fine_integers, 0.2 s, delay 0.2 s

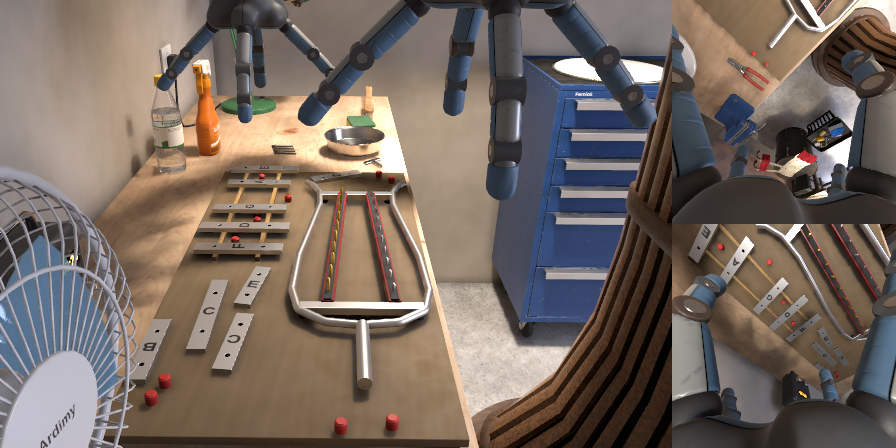R 685 -53 253, 0 0 -100, -2 100 0, 195, tips 0 -108 179, 146 0 158, 0 108 179, -146 0 157. L 418 414 337, 0 0 -100, 0 -100 0, 195, tips 0 108 179, 146 0 158, 0 -108 179, -146 0 158. Base. Camera 534 932 499, 1 -90 -44, -100 -1 0
68525,-5350,25311,366,-31390,49,19540,0,-10777,17907,14593,2,15758,1,10790,17913,-14593,2,15745,41803,41421,33728,31395,1,-35,19540,0,10807,17905,14557,0,15781,-1,-10785,17905,-14553,0,15782,0,0,0

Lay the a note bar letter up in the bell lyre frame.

69031,-9068,23296,5410,-30993,98,16254,0,-9249,17913,14583,2,15768,2,8800,17930,-14569,3,15775,41807,41384,33740,31388,1,-33,16308,0,9321,17916,14599,0,15742,-1,-8783,17914,-14596,0,15743,1,-5,-4
